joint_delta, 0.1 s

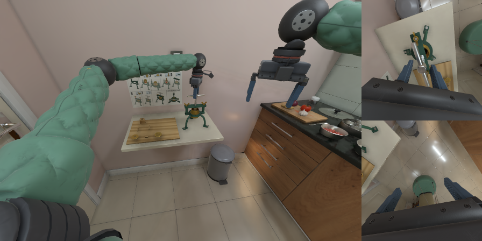R joints 112 39 -84 115 114 -100 79, 616 -81 362, 0 0 -100, 0 -100 0, 110. L joints 107 40 -102 84 103 -91 -44, 893 257 225, 0 0 -100, -100 -6 0, 44. Torso joints 565. Camera 145 37 534, 76 34 -55, 41 -91 0

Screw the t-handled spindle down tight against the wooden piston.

L505499505497503491499500
